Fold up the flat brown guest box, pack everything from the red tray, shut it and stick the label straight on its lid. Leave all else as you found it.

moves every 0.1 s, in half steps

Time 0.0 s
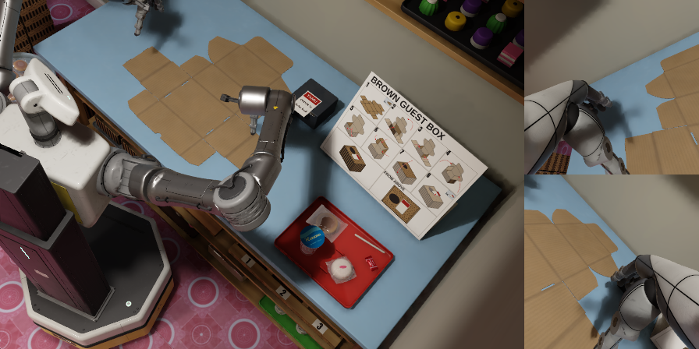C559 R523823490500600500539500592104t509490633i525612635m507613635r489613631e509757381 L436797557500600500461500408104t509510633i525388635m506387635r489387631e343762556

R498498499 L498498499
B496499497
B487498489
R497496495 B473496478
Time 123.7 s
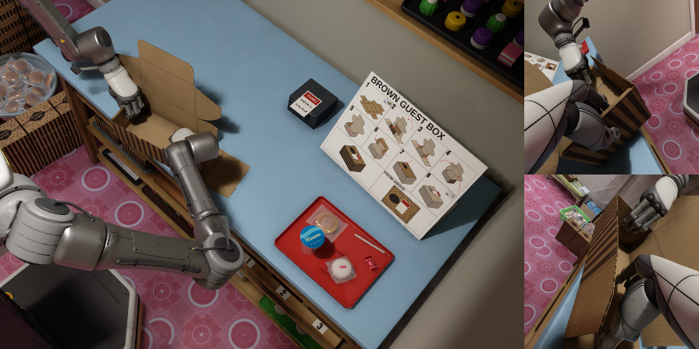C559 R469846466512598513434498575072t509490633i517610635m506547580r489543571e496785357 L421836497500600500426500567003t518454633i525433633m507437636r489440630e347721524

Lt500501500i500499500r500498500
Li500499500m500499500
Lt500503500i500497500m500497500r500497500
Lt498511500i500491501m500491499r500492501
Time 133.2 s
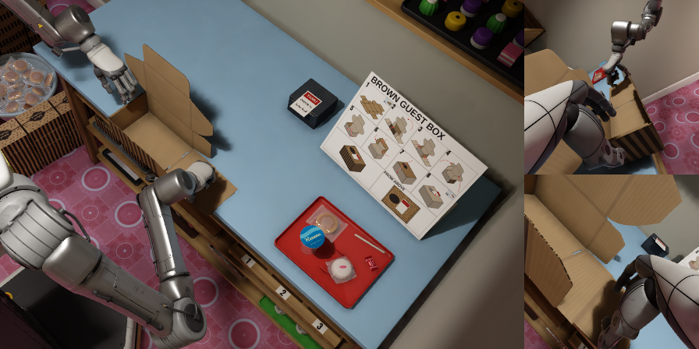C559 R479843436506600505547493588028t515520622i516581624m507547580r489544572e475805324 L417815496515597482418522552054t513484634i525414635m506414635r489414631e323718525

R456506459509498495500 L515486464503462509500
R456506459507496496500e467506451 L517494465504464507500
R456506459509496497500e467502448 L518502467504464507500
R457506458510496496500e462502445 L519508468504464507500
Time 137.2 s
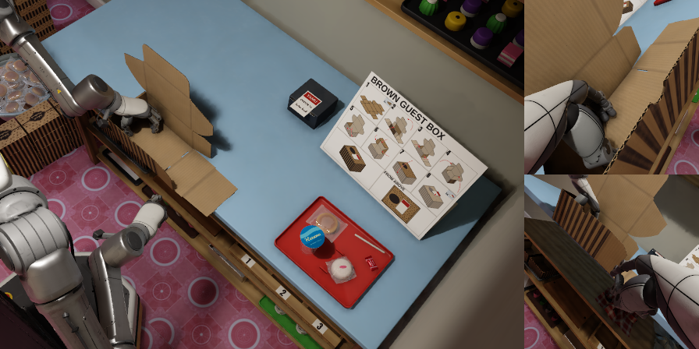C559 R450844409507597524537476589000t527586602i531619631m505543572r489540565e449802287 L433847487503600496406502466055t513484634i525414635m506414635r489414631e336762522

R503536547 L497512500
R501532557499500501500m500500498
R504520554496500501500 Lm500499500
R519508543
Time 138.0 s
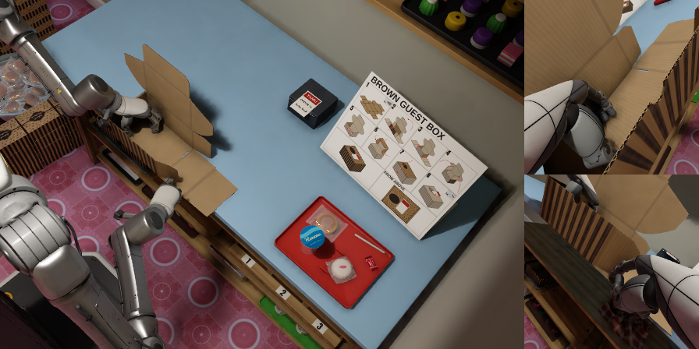C559 R458851428499597526536476590000t527586601i531618632m506543571r489541564e459809305 L433847487503600496406502466055t513485634i525414635m506414635r489414631e336762522

R516498549501484516500 Lm500499501
R507494551498478510500i500502499
R502492545496476504500
R496492534494478503500i500503499
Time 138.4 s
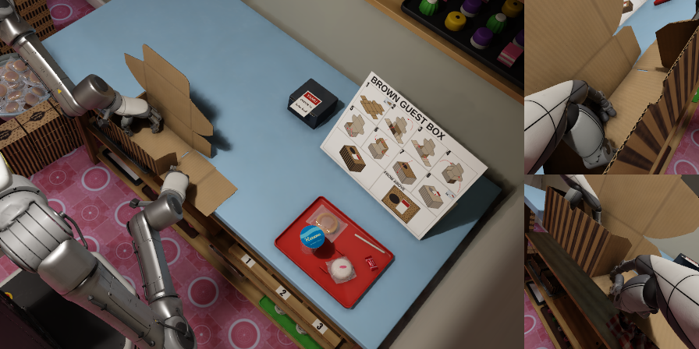C559 R459851438488597524524480595000t527586601i531618631m506543571r489541564e473803316 L433847487503600496406502466055t513485634i525414635m506414635r489414631e336762522

R495492524491478503500 Lt500499500
R494490520490478501500i500502499 Lm500498501
R494490517490478501500e560452548
R491492517490478504500
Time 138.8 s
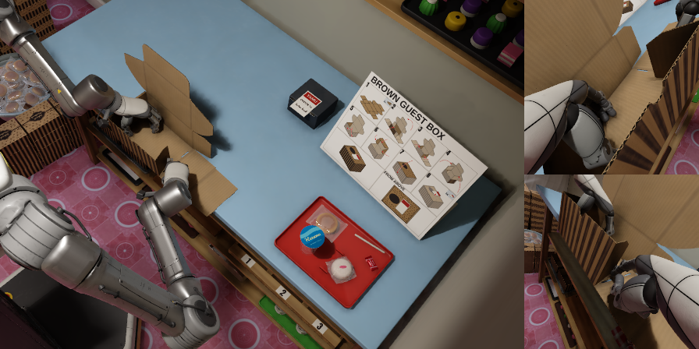C559 R458849443484598515508486599000t527586601i530620631m506543571r489541564e485795325 L433847487503600496406502466055t513485634i525414635m506414635r489414631e336762522

R491494517491476505500
R490492515493474504500i501500500
R490492512491476505500
R491494511491476508500i501499500
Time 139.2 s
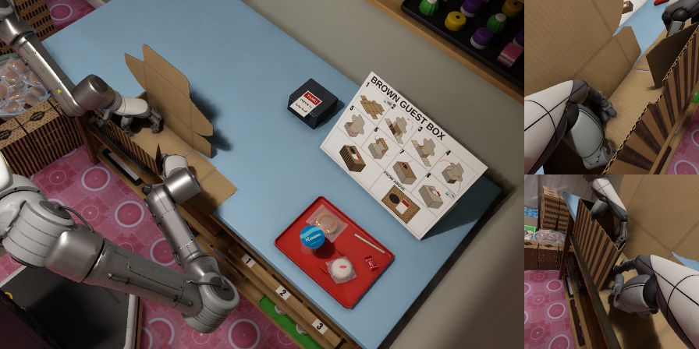C559 R456848445480598506491493599000t527586601i531619631m506543571r489541564e494785335 L433847487503600496406502466055t513485634i525414635m506414635r489414631e336762522

R493496510490476510500 Lm500498501
R493494507488476511500
R493496507488476511500 Lt500499500
R494496505488476511500i501500500
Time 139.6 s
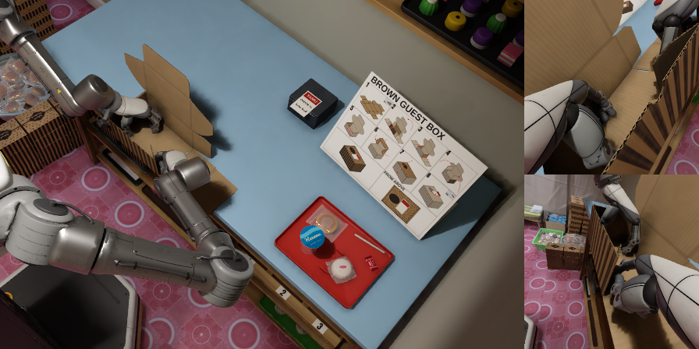C559 R454848447472596494474499597000t527586601i531618631m506543571r489541564e502773346 L433847487503600496406502466055t513485634i525414635m506414635r489414631e336762522

R494496505488476514500 Lm500497501
R497498506488476514500
R497498506491480511500
Ri500500501
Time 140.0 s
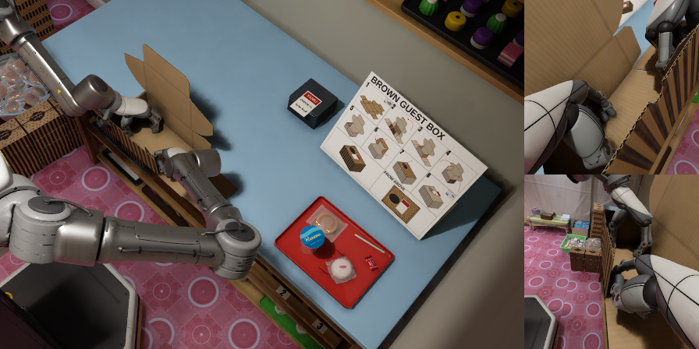C559 R453848447466592482458502591000t527586601i531618631m506543571r489541564e505765357 L433847487504600496406502466055t513485634i525414635m506414635r489414631e336762522

hold
Lt500498500
hold
Ri500501499
Ri500502499
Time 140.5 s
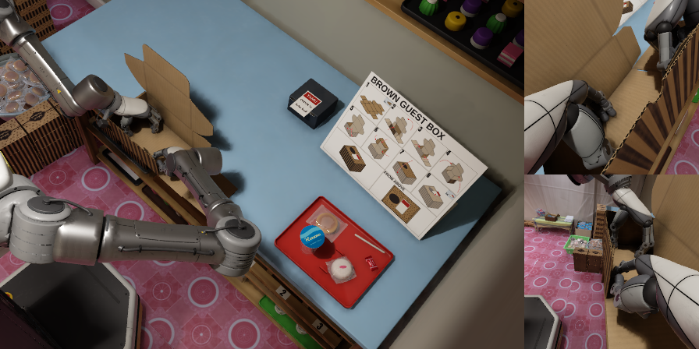C559 R453847447466592481457503590000t527586601i531618632m506543571r489541564e505764358 L433847487504600496406502466055t513484634i525414635m506414635r489414631e336762522

hold
Ri500501500
Ri500499500 Lt500499501
Ri501500500
Ri501500500
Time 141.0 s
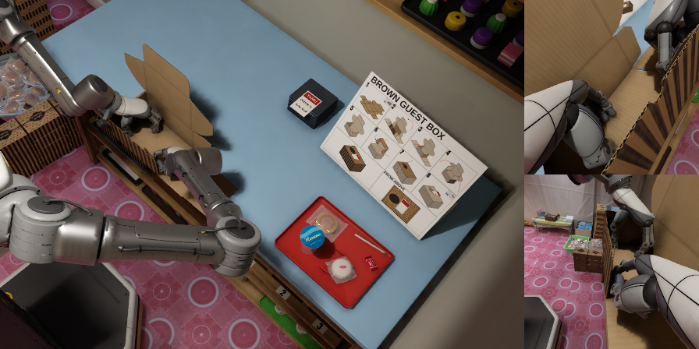C559 R453848447466592481457503590000t527586601i531619631m506543571r489541564e505764358 L433847487503600496406502466054t513484634i525414635m506414635r489414631e336762522

Ri501499500
Ri500499500 Lt500499500
Ri500499500
hold
Ri500499500
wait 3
R500498497502506496500i500499501
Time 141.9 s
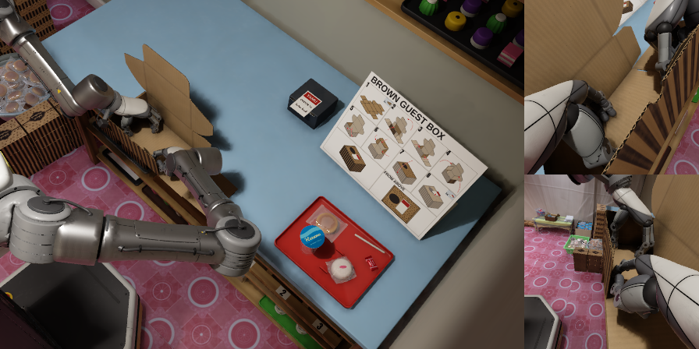C559 R453848447466592481458503590000t527586601i531619631m506543571r489541564e505764358 L433847487503600496406502466054t513484634i525414635m506414635r489414631e336762522

R502500496506514492500 Lm500497500
R503500494510522488500
R502500493513524488500
R500500492512524489500 Lm500498501
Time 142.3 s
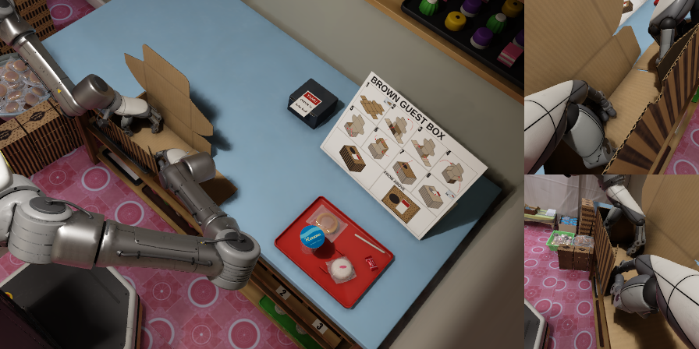C559 R454848447471595491471500596000t527586601i531618631m506543571r489541564e504768350 L433847487503600496406502466055t513484634i525414635m506413635r489414631e336762522

R500502494512524489500
R504502493512524489500 Lm500499501
R506502492510524490500 Lt500500499
R507504490510524493500i500501500
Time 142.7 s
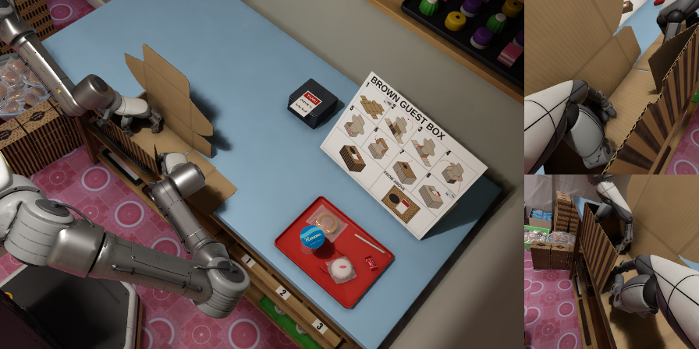C559 R456848446477597503487494599000t527586601i531618632m506543571r489541564e498780338 L433847487503600496406502466055t513484634i525414635m506413635r489414631e336762522

R506506489510524493500
R507506485510526493500 Lt500499500m500499501
R509508480511530495500 Lt500499501
R509508478513532496500
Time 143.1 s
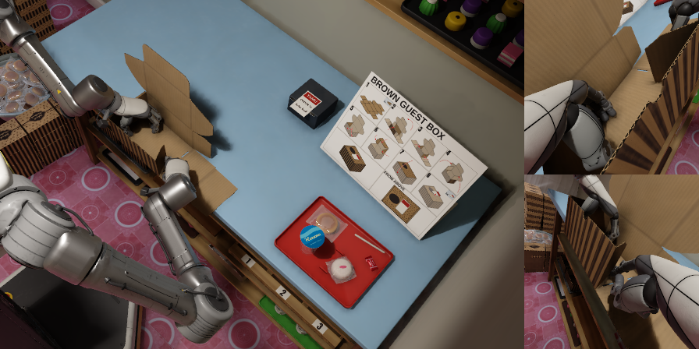C559 R458849443483598514506487599000t527586601i531619631m506543571r489541564e489791327 L433847487504600496406502466055t513485633i525414635m506414635r489414631e336762522

R506510478513528496500e439552447
R505510479510522496500 Lt500499501
R502508482506518497500
R510492490496512498500
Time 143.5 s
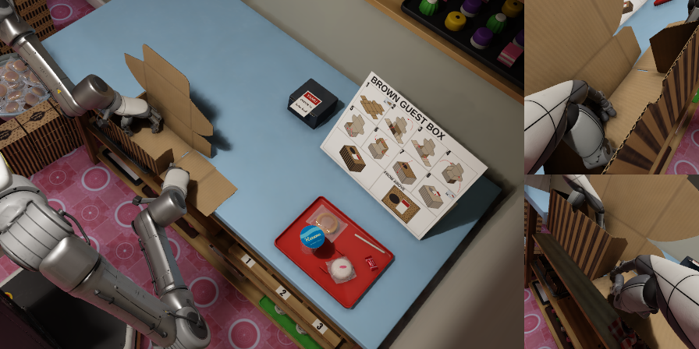C559 R459850439488597523523480595000t527586601i531619632m506543571r489541564e478800317 L433847487503600496406502466055t513485634i525414635m506413635r489414631e336762522

R522468506480506499500
R536456518469500502500
R548454518464496506500 Lm500500501
R558456514466490508500
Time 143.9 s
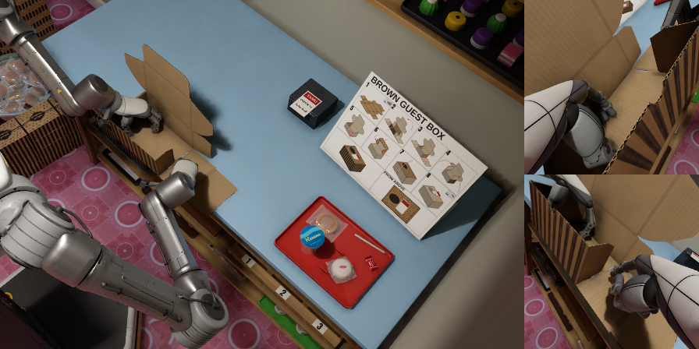C559 R467843441486599505525498597000t527586601i531619632m506543571r489541564e490789328 L433847487503600496406502466055t513485634i525414635m506414635r489414631e336762522

R565462510467486509500
R570470510469484513500
R576478513471482516500
R579486519478478518500
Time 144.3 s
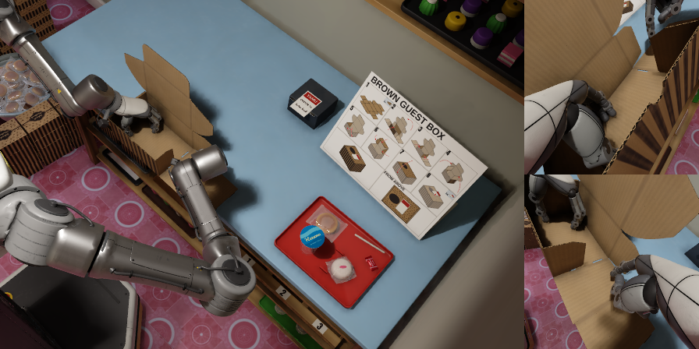C559 R481838442478596481512522597000t527586601i531619632m506543571r489541564e503769340 L433847487503600496406502466055t513485634i525414635m506414636r489414631e336762522

R574494526481476518500 Lm500499500
R567500533484476518500 Lt500499499
R555506541484474518500
R540510548487474518500
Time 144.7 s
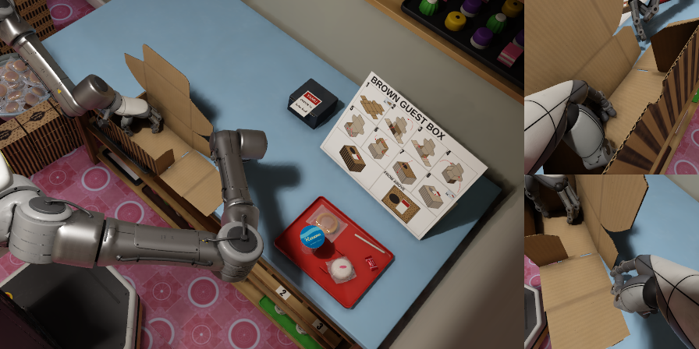C559 R495838448470589464491534593000t527586601i531619632m506543571r489541564e505763357 L433847487503600496406502466055t513485634i525414635m506414635r489414631e336762522

R524512552488472517500 Lt500498500
R506514550487472515500
R485516548488472514500
R478512535491478511500
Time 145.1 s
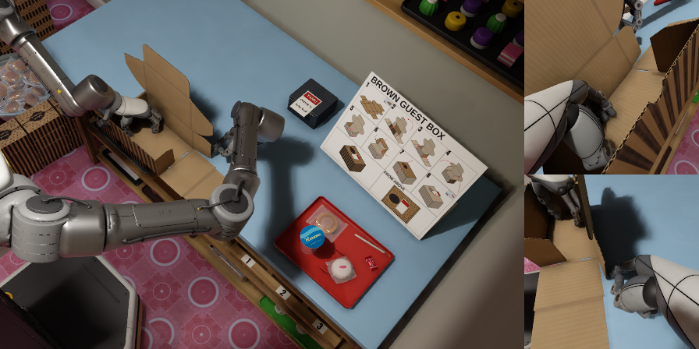C559 R497841458467580450467540586000t527586601i531619632m506543571r489541564e499766382 L433847487504600496406502466055t513485633i525414635m506414635r489414631e336762522

R485506517496488504500 Lt500497501
R497500503
hold
hold
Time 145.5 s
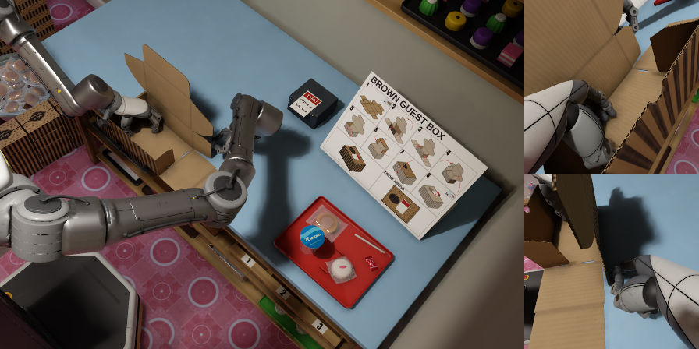C559 R496841460468579447462540583000t527586601i531619632m506543571r489541564e497767387 L433847487503600496406502466055t513484634i525414635m506413635r489414631e336762522

R482500475501512499500
R466502452503524497500
R462502448509528497500 Lm501500501
R463502461513528496500i500501499e522500410
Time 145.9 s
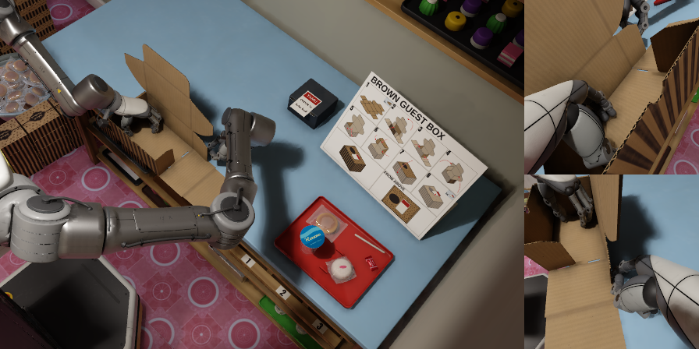C559 R490842453464581454474539588000t527586601i531619631m506543571r489541564e502768372 L433847487503600496406502466055t513484634i525414635m507413635r489414631e336762522

R463504466514528495500
R463506469514526495500 Lm500501501
R461508473517524492500i501498500 Lt500498500
R458510479520522489500i501497501
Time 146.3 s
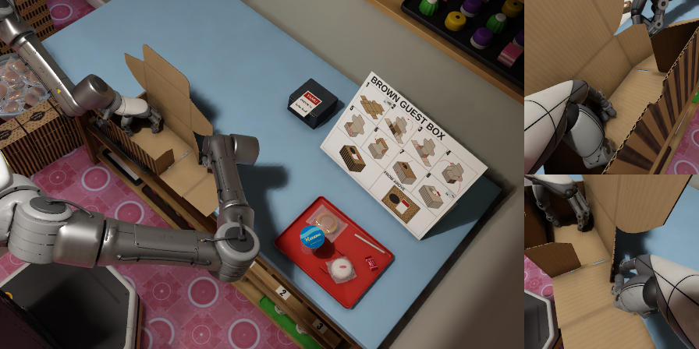C559 R483843448461587471493529595000t527586601i531621630m506543571r489541564e504768354 L433847487504600496406502466055t513485634i525414635m507414636r489414631e336762522

R454510480519522488500i501496501
R454508483520520486500
R455508490522514485500i501497501
R460510496522510485500i501497501
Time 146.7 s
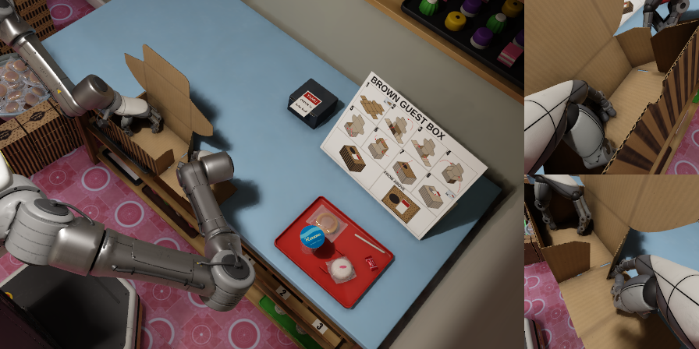C559 R475845446468594489509515598000t527586601i531618631m506543571r489541564e501774341 L433847487504600496406502466055t513485634i525414635m507414636r489414631e336762522

R462512500522508485500
R463512502520504484500
R463510513520496484500
R464508526519486485500
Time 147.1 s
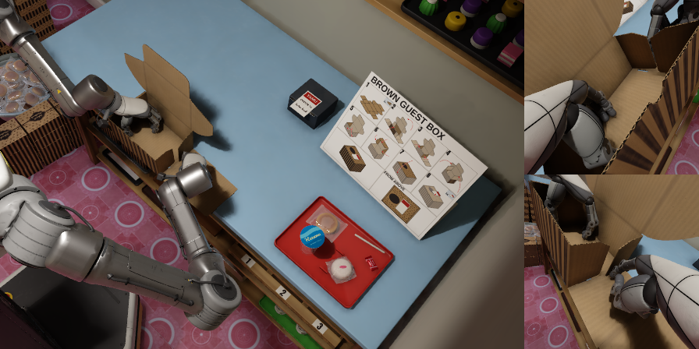C559 R468847447479598504512499599000t527586601i531615632m506543571r489541564e494786335 L433847487504600496406502466055t513485634i525414635m507414636r489414631e336762522

R473506539512476492500i500501500 Lm500500499
R486502546504470496500
R497498549504474496500i500502500
R502500545507482493500i500503500 Lm500501500
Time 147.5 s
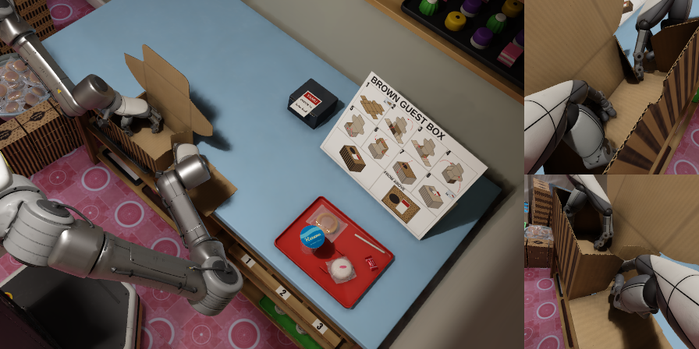C559 R464848457483598506494492599000t527586601i531616632m506543571r489541564e496785344 L433847487503600496406502466055t513485634i525414635m507414635r489414631e336762522

R502506540516490488500i500504499
R502510531522496482500i500504499 Lm500500501
R502508517517500486500i500504499
Ri500504499
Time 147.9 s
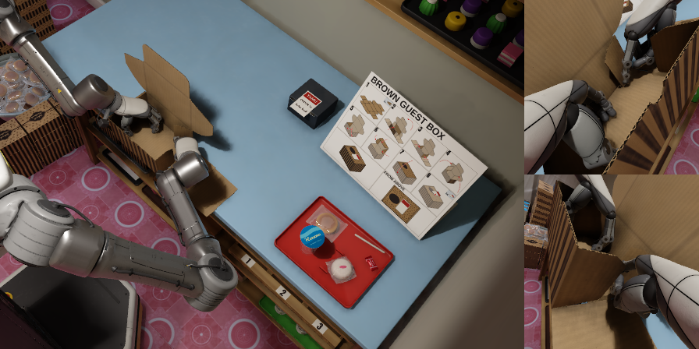C559 R466850464492598517488482598000t527586601i531620631m506543571r489541564e492791346 L433847487503600496406502466055t513484634i525414635m507413635r489414631e336762522

Ri500503498 Lm500501501
Ri500501499
hold
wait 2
Ri500499500
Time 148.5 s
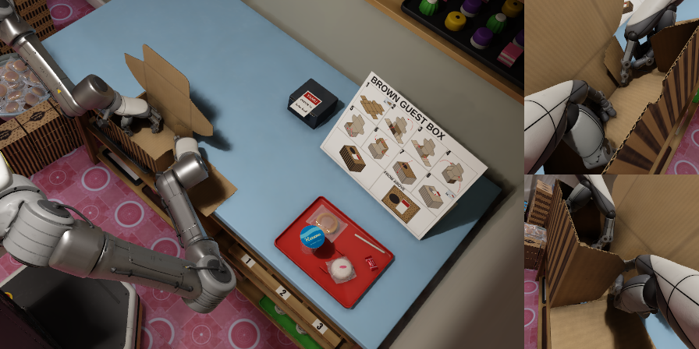C559 R466850464493598518488481597000t527586601i531622630m506543571r489541564e492791346 L433847487504600496406502466055t513485634i525414635m507414635r489414631e336762522

hold
Ri500498500
Ri499498500
Ri499498500
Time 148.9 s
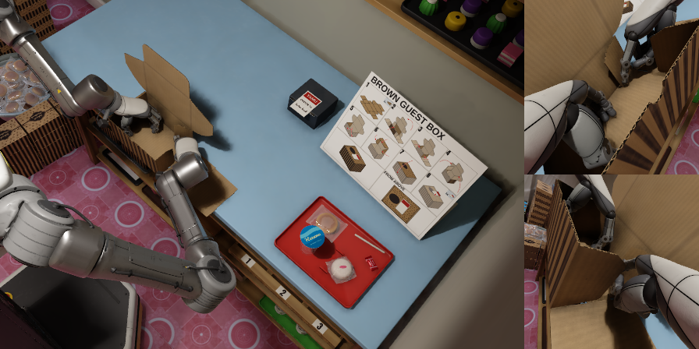C559 R466850464493598518488481597000t527586601i531619630m506543571r489541564e492791346 L433847487504600496406502466055t513485634i525414635m507414635r489414631e336762522

Ri499498501
hold
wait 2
Ri500501500
hold
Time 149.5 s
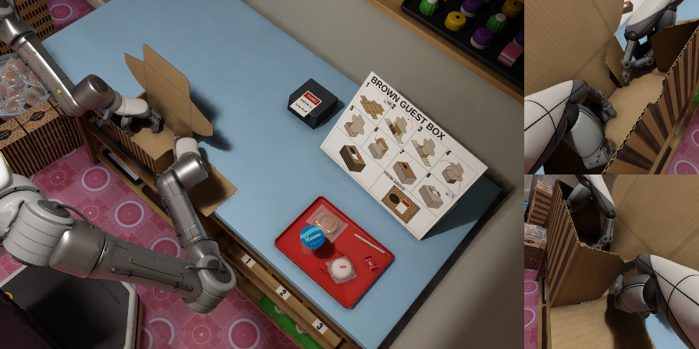C559 R466850464493598518488481597000t527586601i531617632m506543571r489541564e492791346 L433847487504600496406502466055t513485634i525414635m507414635r489414631e336762522

Ri500502499
R499498499499500501500
R497494489494502506500 Lt500497500
R496492479487502510500
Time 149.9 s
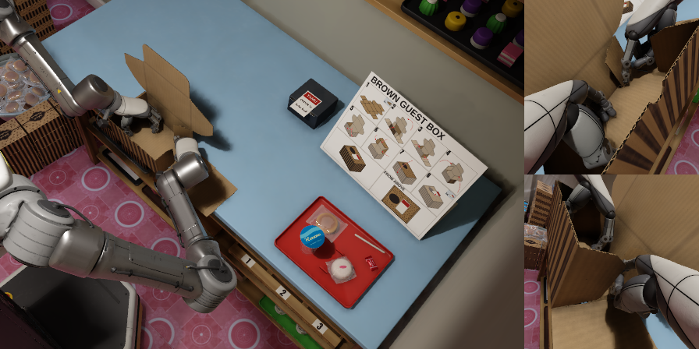C559 R465850463491598516489483598000t527586601i531618631m506543571r489541564e492790345 L433847487504600496406502466055t513485634i525414635m507414635r489414631e336762522

R496490473483502514500i500501500
R495490472483506514500e524462502
R497494465490514510500 Lm499500500
R497498456496520504500
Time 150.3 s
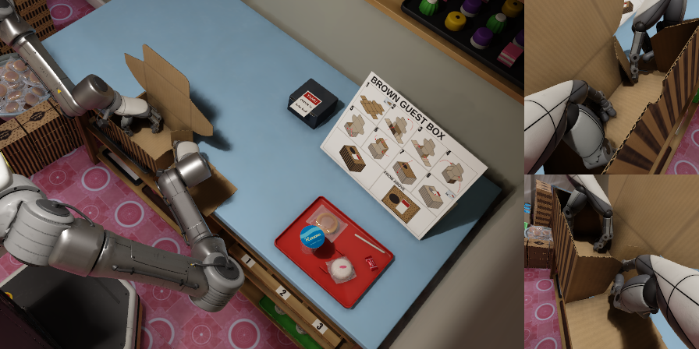C559 R464848456483598507495492600000t527586601i531619631m506543571r489541564e496785343 L433847487504600496406502466055t513485634i525414635m506414635r489414631e336762522

R505500456497522503500
R509498463497522503500
R511498476496518504500
R512500483494514505500
